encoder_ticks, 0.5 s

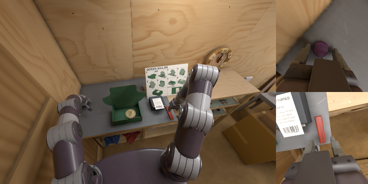R joints 31 45 6 110 17 13 -46, 419 -384 997, 14 0 -99, -2 -100 0, 56. L joints 13 72 20 45 -34 15 46, 669 366 921, 45 26 -85, 49 -87 -1, 77. Torso joints 852. Base. Camera 21 -15 1726, 65 -13 -75, -19 -98 0
2398,2557,2113,3300,2245,2199,1521,56,2200,2863,2280,2556,1663,2222,2576,77,852,0,0,2048

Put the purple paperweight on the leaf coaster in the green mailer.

2398,2557,2113,3299,2244,2199,1522,56,2200,2861,2287,2551,1655,2217,2588,63,852,0,0,2048
